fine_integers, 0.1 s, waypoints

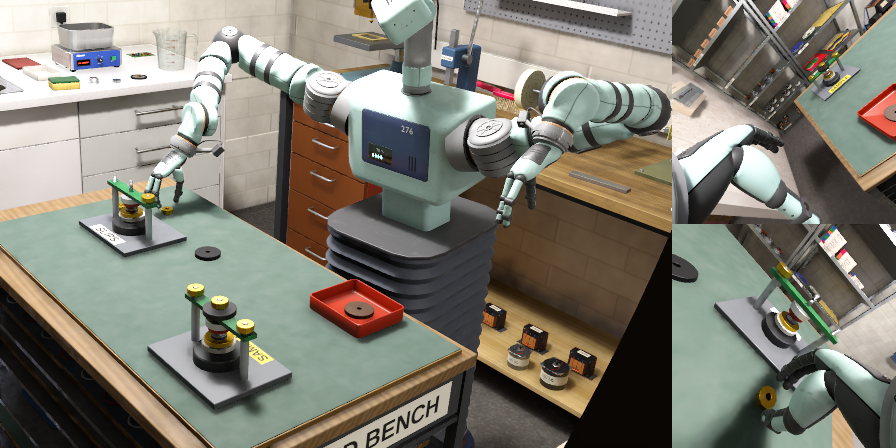R 436 -387 45, 0 0 -100, 99 -13 0, 37, tips 12 15 104, 20 64 105, 5 64 106. L 397 459 282, 0 0 -100, -100 0 0, 81, tips 13 10 103, 18 -89 104, 3 -90 105. Camera 1547 996 767, -72 -57 -40, -64 76 7
43571,-38680,4516,-23609,-20714,3,3676,1211,1471,10400,2024,6436,10517,493,6378,10574,39685,45891,28185,-22211,22207,28,8060,1271,1032,10331,1782,-8907,10425,347,-8957,10524

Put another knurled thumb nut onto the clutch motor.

43578,-38654,4523,-23732,-20570,-7,3625,1062,1555,10399,2031,6396,10514,490,6384,10570,39718,45882,28172,-22201,22207,39,8060,1271,1032,10331,1782,-8907,10425,347,-8957,10524
